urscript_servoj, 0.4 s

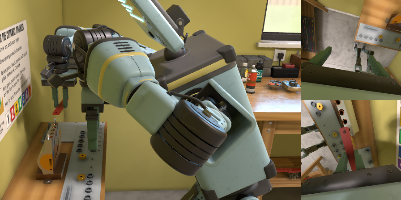R joints 137 26 -96 96 -71 92 -14, 490 -93 189, -1 0 -100, 99 -11 -1, 21. L joints 156 67 -95 124 120 -106 61, 352 307 267, 1 0 -100, 0 -100 0, 110. Torso joints 409. Base. Camera 310 1020 608, -12 -93 -34, -99 11 4
servoj([2.3856, 0.4489, -1.6727, 1.6727, -1.2410, 1.5976, -0.2504]) # right
rq_move(206) # right
servoj([2.7181, 1.1692, -1.6620, 2.1628, 2.1000, -1.8586, 1.0603]) # left
rq_move(0) # left
set_torso([0.409])
set_base([0.000, 0.000, 0.0000])

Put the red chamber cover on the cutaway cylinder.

servoj([2.3628, 0.1789, -1.6562, 1.4343, -1.2407, 1.5922, -0.3119]) # right
rq_move(254) # right
servoj([2.7201, 1.1682, -1.6605, 2.1624, 2.1022, -1.8593, 1.0616]) # left
